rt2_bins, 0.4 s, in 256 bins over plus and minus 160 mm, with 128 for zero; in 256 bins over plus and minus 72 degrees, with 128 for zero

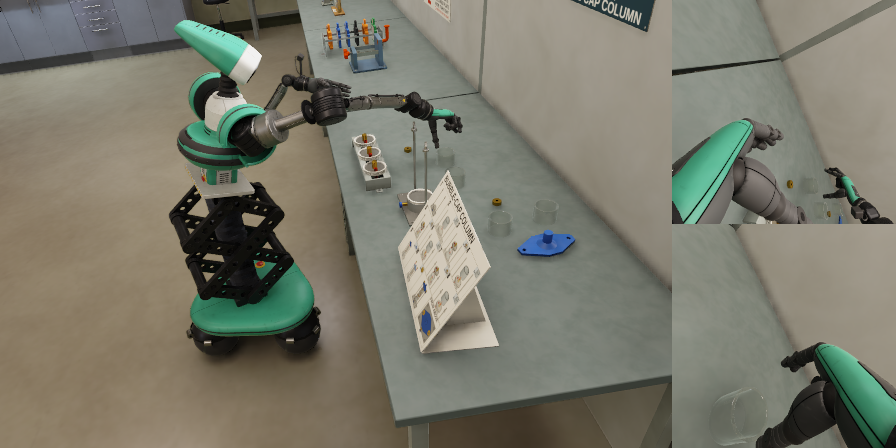R 751 -367 904, 24 -25 -94, 97 16 20, 91, tips 15 -6 125, 23 99 127, 6 100 125, -10 40 66, -21 39 60. L 566 115 999, 25 -97 4, -89 -21 41, 96, tips 15 12 123, 21 -106 124, 4 -106 125, -13 -107 122, -28 -104 102. Base. Camera -267 -1687 1740, 31 75 -58, 89 -45 -11

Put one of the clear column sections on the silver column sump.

0 121 128 96 129 129 128 29 128 128 128 128 128 128 128 128 128 128 128 128 128 128 128 128 128 128 128 128 128 0 128 128 128 128 128 128 128 128 128 128 128 128 128 128 128 128 128 128
